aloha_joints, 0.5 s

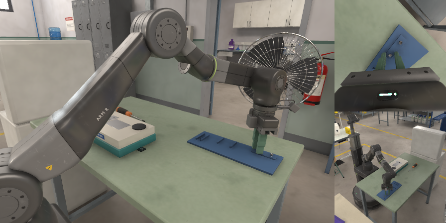R joints 17 57 46 0 78 -150, 684 -260 27, 0 0 -100, -73 -68 0, 24. Torso joints 319. Base. Camera 20 -451 371, 70 63 -33, 67 -74 1
[0.299, 0.987, 0.800, 0.002, 1.359, -2.617, 0.22, 0.319, 0.000, 0.000, 0.000]

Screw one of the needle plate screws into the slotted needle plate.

[0.299, 0.989, 0.795, 0.002, 1.362, -2.617, 0.00, 0.319, 0.000, 0.000, 0.000]
